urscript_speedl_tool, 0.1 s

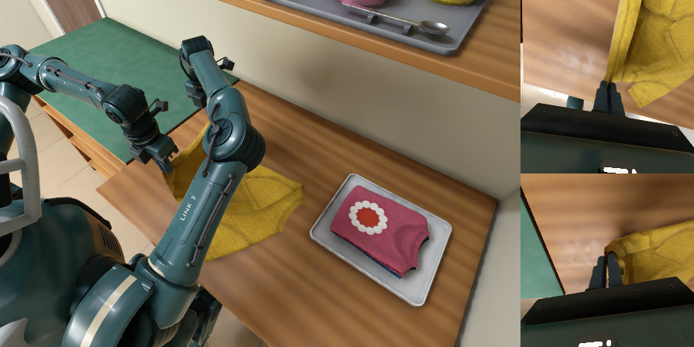R -142 544 603, 3 100 5, 87 0 -50, 6. L -245 544 420, 7 100 5, 87 -3 -49, 4. Base. Camera 1492, -1 81 59, 100 1 0

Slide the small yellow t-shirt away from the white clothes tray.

speedl(in_tool([0.005, -0.033, 0.020, -0.12, 0.03, -0.01]), a=5) # right
rq_move(238) # right
speedl(in_tool([0.004, -0.034, 0.019, -0.16, 0.11, -0.01]), a=5) # left
rq_move(250) # left
set_base([0.000, 0.000, 0.00])
